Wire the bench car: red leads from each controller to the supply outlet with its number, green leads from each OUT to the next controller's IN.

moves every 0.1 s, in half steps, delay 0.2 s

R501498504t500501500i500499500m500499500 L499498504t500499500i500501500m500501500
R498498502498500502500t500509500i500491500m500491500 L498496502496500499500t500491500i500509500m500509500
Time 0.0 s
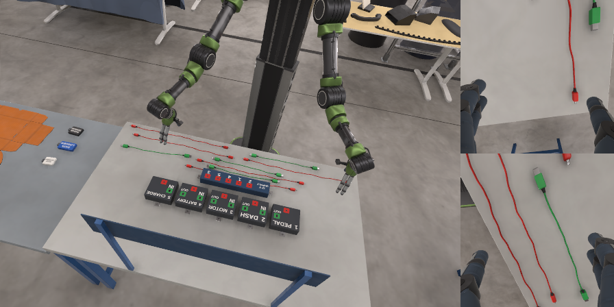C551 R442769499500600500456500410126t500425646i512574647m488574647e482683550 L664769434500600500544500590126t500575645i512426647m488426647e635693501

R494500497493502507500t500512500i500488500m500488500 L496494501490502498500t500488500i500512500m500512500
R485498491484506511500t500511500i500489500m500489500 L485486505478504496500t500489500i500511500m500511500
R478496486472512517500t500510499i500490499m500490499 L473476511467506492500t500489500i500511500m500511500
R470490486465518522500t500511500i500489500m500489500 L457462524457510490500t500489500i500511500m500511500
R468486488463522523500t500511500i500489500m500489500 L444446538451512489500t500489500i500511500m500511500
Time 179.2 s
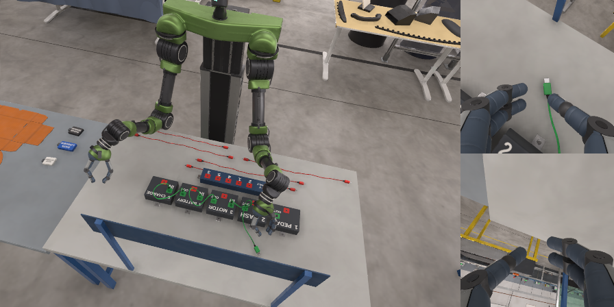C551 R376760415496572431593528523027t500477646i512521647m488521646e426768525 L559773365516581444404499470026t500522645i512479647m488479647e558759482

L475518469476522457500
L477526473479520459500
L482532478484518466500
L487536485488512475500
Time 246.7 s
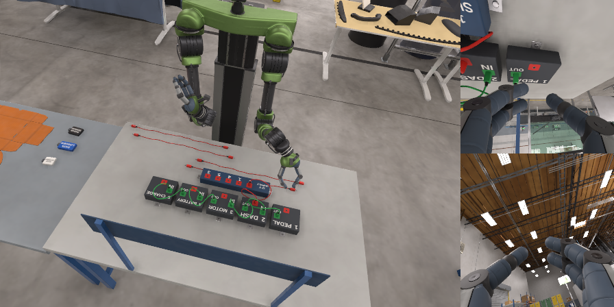C551 R458669474438425522504525597023t500479646i512519647m488520646e474770543 L592762420507572431599487496023t500520645i512480647m488480647e571774530

R537616479463436346500
R581604483475440357500
R614588487487442369500
R635572498496442385500
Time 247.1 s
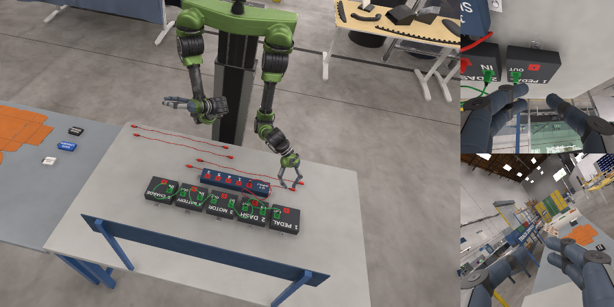C551 R450689468400492501497550587023t500479646i512519647m488520646e483765535 L592762420507572431599487496023t500520645i512480647m488480647e571774530

R641554509503446403500
R633538518508450418500
R617524525509458434500
R595514526509466451500
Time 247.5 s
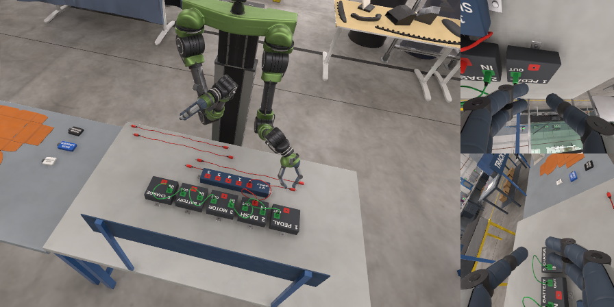C551 R470705465426559468508555583023t500479646i512519647m488520646e493759530 L592762420507572431599487496023t500520645i512480647m488480647e571774530

R569508523507476465500
R542502516506484479500
R520500510
hold
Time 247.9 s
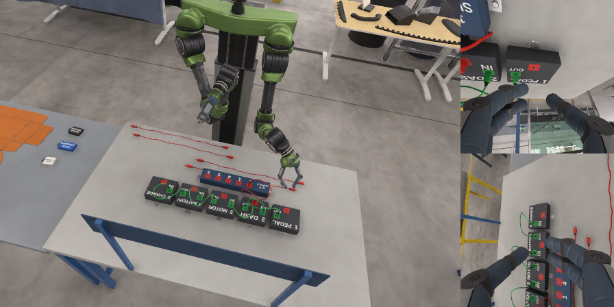C551 R487709468454579459506549587023t500479646i512519647m488520646e498755528 L592762420507572431599487496023t500520645i512480647m488480647e571774530

hold
hold
hold
hold
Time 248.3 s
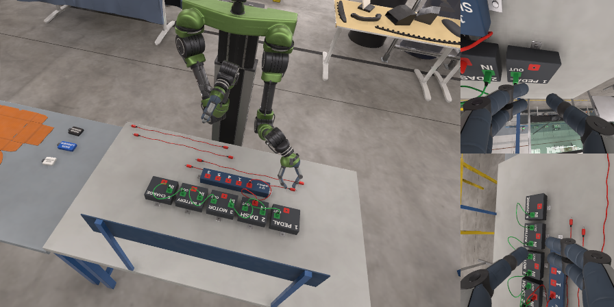C551 R490709469460582459505547588023t500479646i512519647m488520646e499754528 L592762420507572431599487496023t500520645i512480647m488480647e571774530

hold
R495500503
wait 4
R497516504504500503500 L499480504496500501500
R497536506511500508500 L501458504490500500500
R495572507522500514500 L503420507480500500500
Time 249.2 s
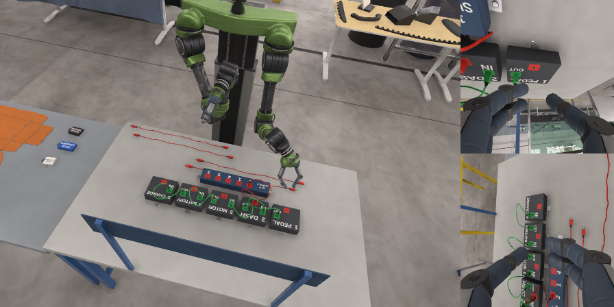C551 R489709469460582459505547588023t500479646i512519647m488520646e499755528 L592762420507572431599487496023t500520645i512480647m488480647e571774530

R494602509530500522500 L502388509471498501500
R492622511538500526500 L502364511465498499500
R491630513541500528500 L504352511461498501500
R491632513543500529500 L504346511459500500500
